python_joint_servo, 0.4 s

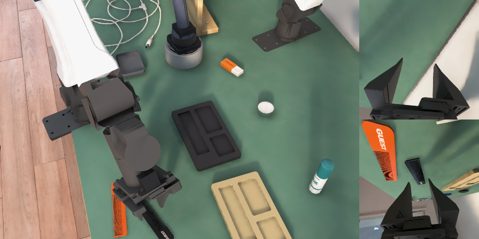R joints 3 -8 138 16 88 -3, 370 -281 828, 56 6 -83, -11 99 -1, 44. L joints 0 24 74 82 90 2, 397 299 927, 1 1 -100, -4 100 1, 75. Camera 705 -390 1537, -55 29 -78, 48 88 -1
right.servo_j([0.051, -0.136, 2.407, 0.275, 1.541, -0.055])
right.gripper.move(0.044)
left.servo_j([0.001, 0.423, 1.284, 1.429, 1.576, 0.043])
left.gripper.move(0.075)

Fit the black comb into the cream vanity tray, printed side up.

right.servo_j([0.044, -0.071, 2.412, 0.209, 1.534, -0.067])
